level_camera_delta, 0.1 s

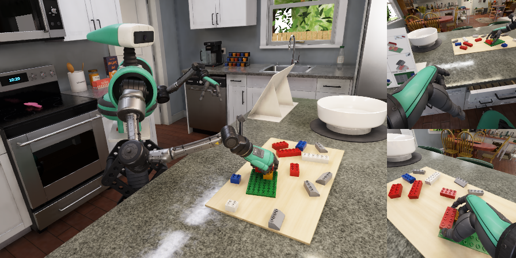R 225 510 869, 16 86 48, 94 3 -35, 36, tips 17 14 124, 17 85 125, 6 45 63, -10 43 56, -22 42 51. L 69 392 1440, -18 87 -46, -92 1 39, 72, tips 15 12 123, 16 -106 124, 6 -43 75, -10 -40 67, -21 -39 59. Base. Camera 1468, -3 36 93, 100 7 0

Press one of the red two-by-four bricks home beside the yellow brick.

R500502500500500500485t504543486i503451484m500500500r500500500l500500500 L500500500500500500501t500500500i500500500m500500500r500500500l499500500 B500500500
